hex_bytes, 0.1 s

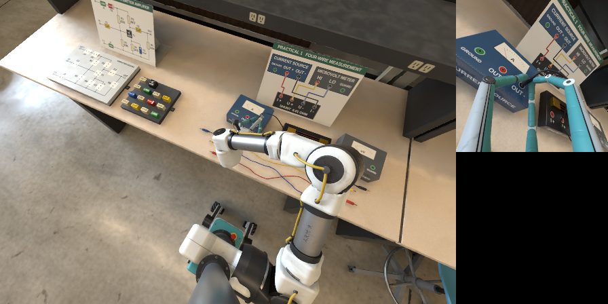R 147 741 452, 51 39 77, 86 -24 -44, 11, tips 0 -17 199, 5 7 197, -10 5 198. Base. Camera 848, 0 93 36, 100 0 0

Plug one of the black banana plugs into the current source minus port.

8177F87F77657038A4E60800800800800800800800800800800800800
